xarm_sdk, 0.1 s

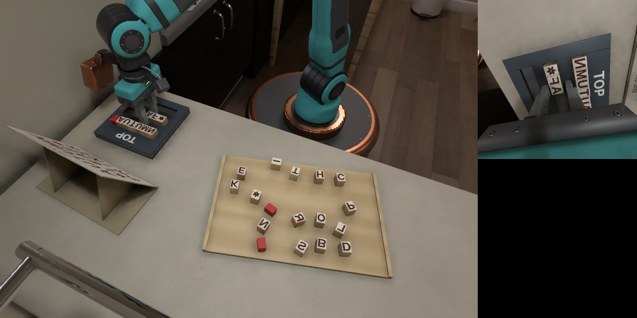R 518 -493 818, 0 0 -100, 96 -27 0, 32. Camera 1045 -190 1363, -61 -8 -79, -15 99 2
arm.set_servo_cartesian([518.0, -493.4, 818.1, 180.0, -0.2, 74.0])
arm.set_gripper_position(246)

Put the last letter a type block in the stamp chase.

arm.set_servo_cartesian([517.7, -493.5, 820.6, 179.9, -0.2, 74.1])
